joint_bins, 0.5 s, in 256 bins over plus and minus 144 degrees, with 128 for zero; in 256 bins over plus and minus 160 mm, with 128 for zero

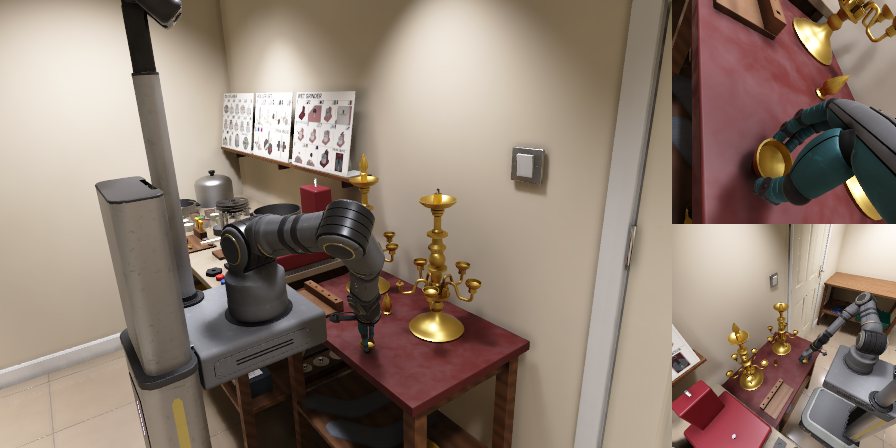R joints 76 69 43 133 25 -9 -125, 349 -6 29, 0 0 -100, 70 71 0, 37, tips 13 15 104, 20 64 105, 5 65 105. Torso joints 583. Base. Camera -271 -860 704, 51 80 -31, 83 -55 -6

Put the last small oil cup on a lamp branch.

128 119 132 132 132 131 132 70 128 129 128 127 126 128 128 126 128 128 128 128 128
